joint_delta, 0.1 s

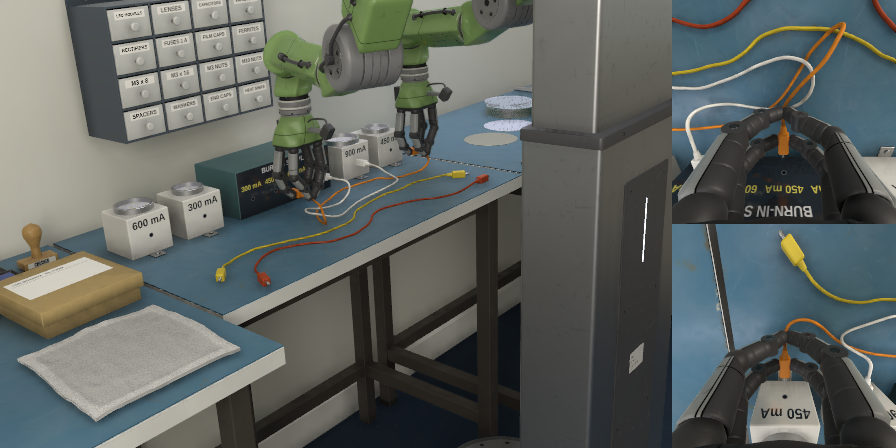R joints 18 -12 53 42 31 -103 -77, 456 -321 807, -3 0 -100, -3 100 0, 0, tips 19 -2 147, 18 8 148, -18 12 146, -18 -11 146. L joints -23 5 19 67 144 112 75, 462 30 806, -2 0 -100, 3 100 0, 0, tips 19 3 147, 18 -6 148, -18 -12 146, -18 12 146. Torso joints 811. Base. Camera -578 1012 1248, 66 -67 -34, -73 -68 -7

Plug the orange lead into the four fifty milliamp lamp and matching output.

R492539479477494514502501t500525484i500464476m500468482r500532481 L512544487457505497490500t500475484i500536476m500532481r500468481 B500500500
